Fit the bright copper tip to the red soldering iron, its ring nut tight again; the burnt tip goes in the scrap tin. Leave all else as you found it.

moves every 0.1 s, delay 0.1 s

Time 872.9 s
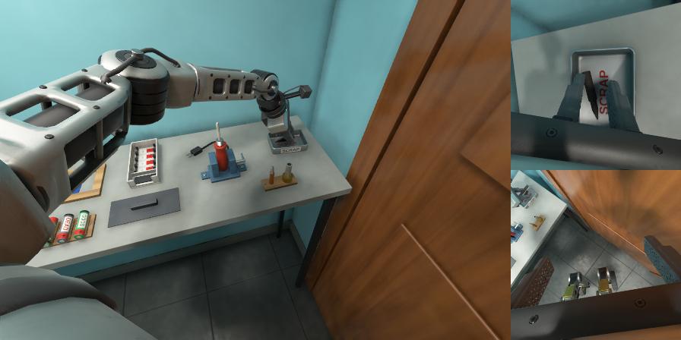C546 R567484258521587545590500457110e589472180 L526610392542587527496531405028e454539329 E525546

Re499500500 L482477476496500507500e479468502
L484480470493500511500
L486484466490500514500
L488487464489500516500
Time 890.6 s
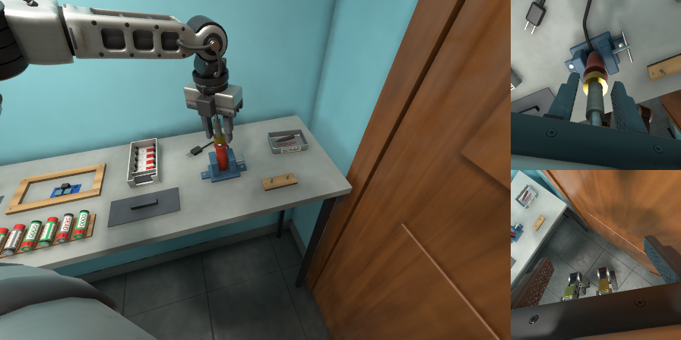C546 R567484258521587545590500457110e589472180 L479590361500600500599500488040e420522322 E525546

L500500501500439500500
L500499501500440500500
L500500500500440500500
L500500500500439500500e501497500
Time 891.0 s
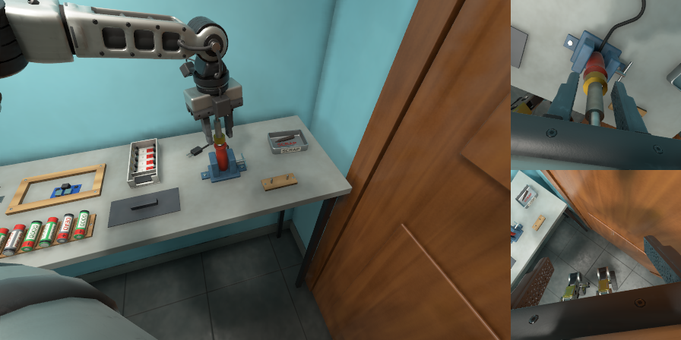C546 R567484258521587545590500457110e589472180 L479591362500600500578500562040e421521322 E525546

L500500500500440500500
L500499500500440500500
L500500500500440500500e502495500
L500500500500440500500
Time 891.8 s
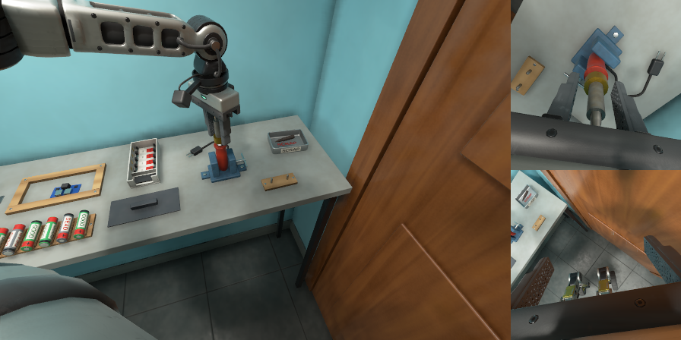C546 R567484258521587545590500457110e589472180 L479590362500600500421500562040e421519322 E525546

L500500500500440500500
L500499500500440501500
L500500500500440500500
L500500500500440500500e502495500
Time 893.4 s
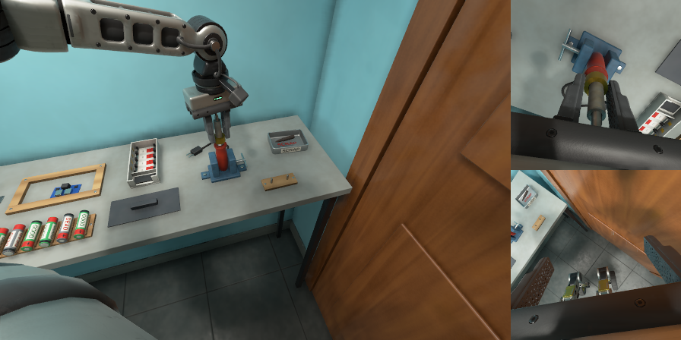C546 R567484258521587545590500457110e589472180 L479590362500600500405500470027e421518322 E525546

L500500500500560500500e500501500
L500500500500560500500
L500500500500561500500
L500500500500561500500
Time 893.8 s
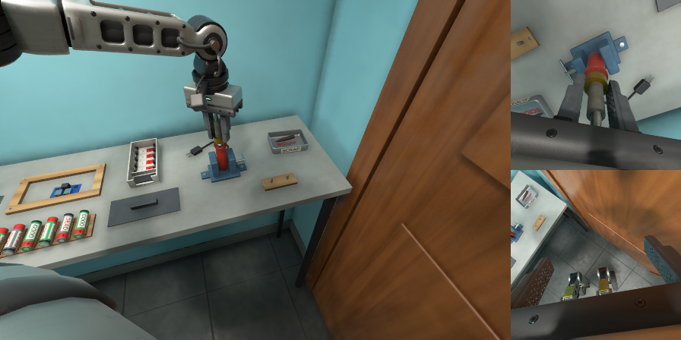C546 R567483258521587545590500457110e589472180 L479590362500600500417500556027e421519322 E525546

L500500500500560500500e499502500
L500500500500560500500
L500500500500560500500
L500500500500560500500e500501500
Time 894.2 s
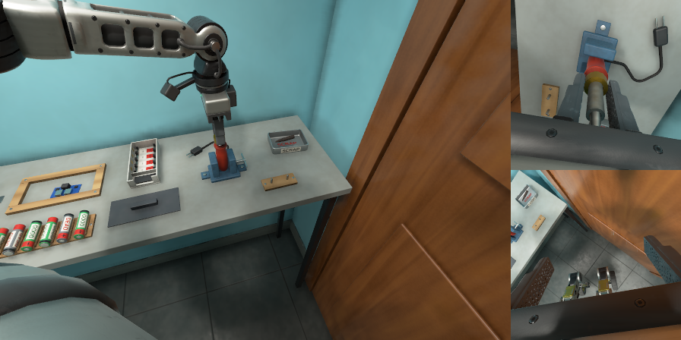C546 R567484258521587545590500457110e589472180 L479591362500600500493500600027e421521322 E525546

L500500500500561500500
L500500500500561500500
L500500500500560500500
L500500500500560500500e500500500
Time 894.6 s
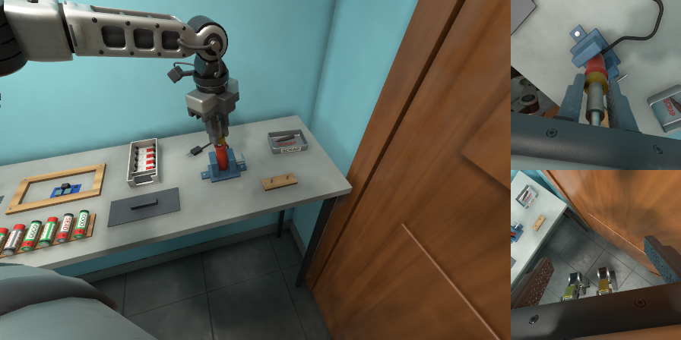C546 R567484258521587545590500457110e589472180 L479590362500600500566500575027e421521322 E525546

L500500500500560500500
L500500500500560500500
L500500500500561500500
L500500500500557500500
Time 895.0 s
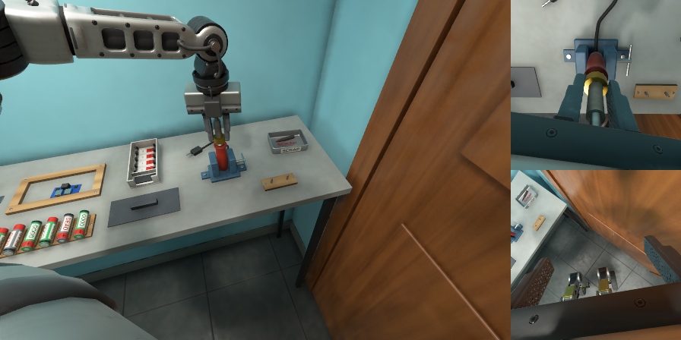C546 R567484258521587545590500457110e589472180 L479591362500600500599500485027e420523322 E525546

L500500500500535500500e500500500
L500500500500513500500
hold
hold
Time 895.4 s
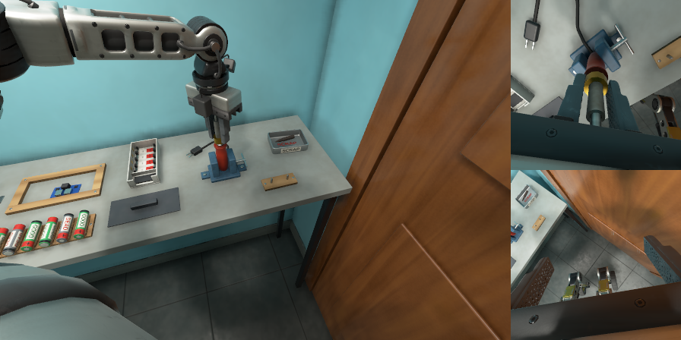C546 R567484258521587545590500457110e589472180 L479591362500600500583500444027e420523322 E525546

L500500500500474500513
L500500500500449500500
L500500500500441500500e501496500
L501500500500440500500
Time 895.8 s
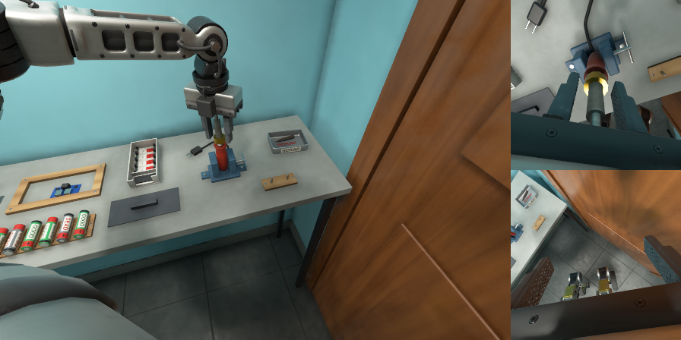C546 R567484258521587545590500457110e589472180 L479591362500600500599500489040e420522322 E525546

L501500500500440500500
L500500500500440500500
L499500500500440500500e500495499
L499500500500439500500
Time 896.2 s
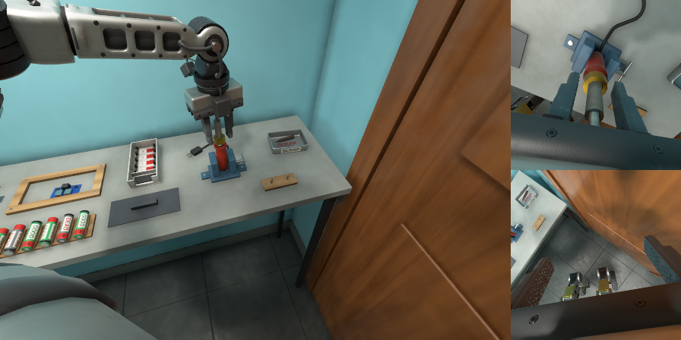C546 R567484258521587545590500457110e589472180 L479591362500600500571501571040e421521322 E525546

L501499500501439500500
L500500500500440500500
L500500500500440500500e501497500
L500500500500440500500
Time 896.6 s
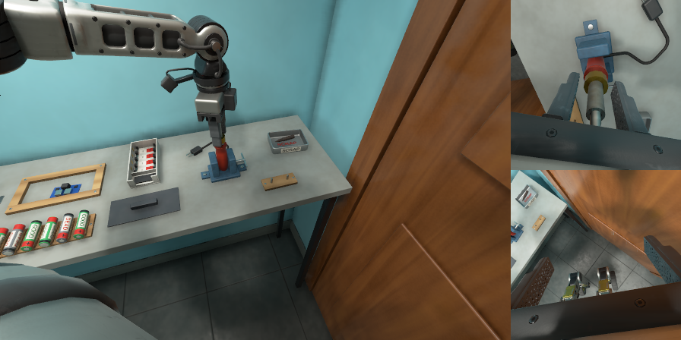C546 R567484258521587545590500457110e589472180 L479590362500600500488500599040e421520322 E525546

L500500500501440500500
L500500500500440500500e501497500
L500500500500440500500
L500500500500440500500
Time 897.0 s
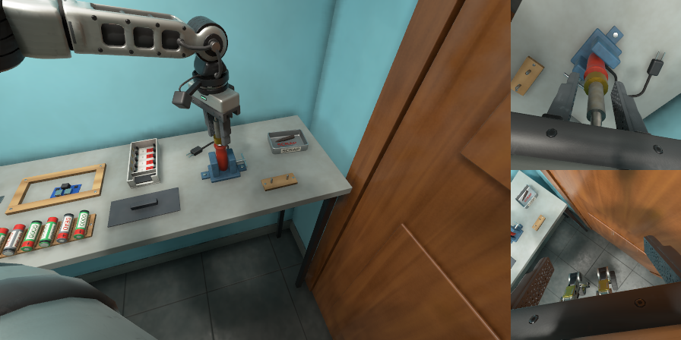C546 R567484258521587545590500457110e589472180 L479591362500600500415500553040e421519322 E525546

L500500500500440500500e502495500
L500500500500439500500
L500500500500439500500
L500500500500440500500
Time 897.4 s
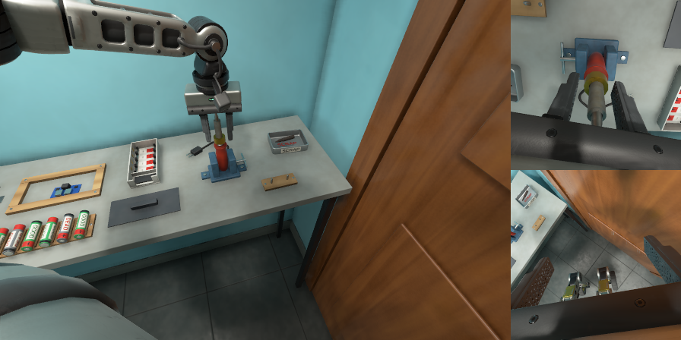C546 R567484258521587545590500457110e589472180 L479591362500600500406500466040e422517322 E525546

L500500500500440500500e502495500
L500500500500440500500
L500500500500440500500
L500500500500448500460
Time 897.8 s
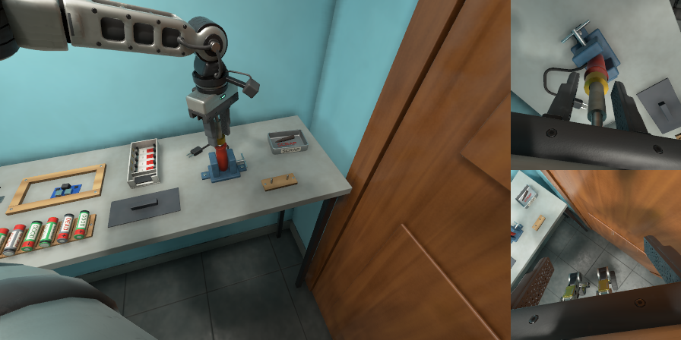C546 R567484258521587545590500457110e589472180 L479591362500600500468500405040e422516322 E525546

L500500500500490500500
L500500500500535500500e501499500
L500500500500556500500
L500500500500560500500
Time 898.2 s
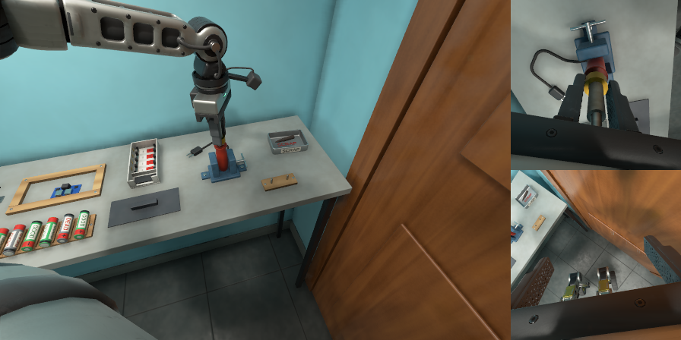C546 R567484258521587545590500457110e589472180 L479591362500600500464500407027e422516321 E525546

L500500500500560500500
L500500500500560500500
L500500500500560500500e499502500
L500500500500560500500
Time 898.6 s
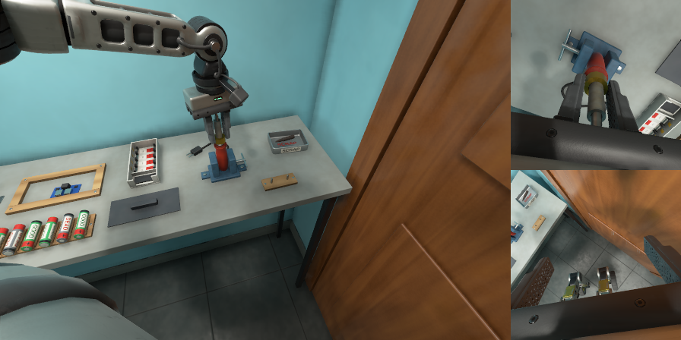C546 R567484258521587545590500457110e589472180 L479591362500600500405500470027e421518322 E525546

L500500500500561500500
L500500500500561500500
L500500500500560500500e500501500
L501500500500560500500
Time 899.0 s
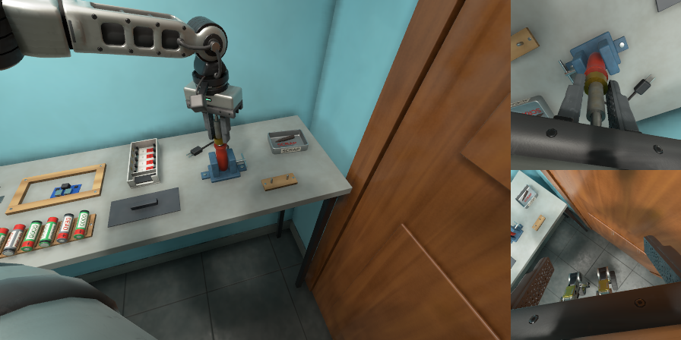C546 R567484258521587545590500457110e589472180 L479591362500600500412500547027e421519322 E525546

L501500500500560500500
L501500500500560500500
L501500500500561500500e500500500
L501500500500561499500
